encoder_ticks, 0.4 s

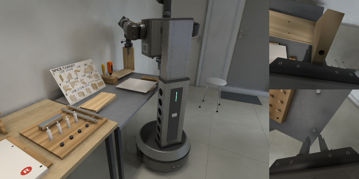R joints 94 10 -128 121 -56 -14 -74, 379 -126 834, 0 0 -100, 100 -1 0, 28. L joints 103 0 -130 49 -68 36 2, 669 148 981, -2 0 -100, 66 -76 -1, 16. Torso joints 758. Base. Camera -1044 593 1279, 88 -26 -40, -29 -96 -3
3122,2167,596,3425,1415,1889,1201,28,3222,2051,572,2609,1279,2459,2073,16,758,0,0,2048

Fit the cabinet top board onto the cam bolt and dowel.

3121,2167,596,3426,1415,1887,1202,28,3258,2067,635,2787,1275,2386,2069,0,758,0,0,2048
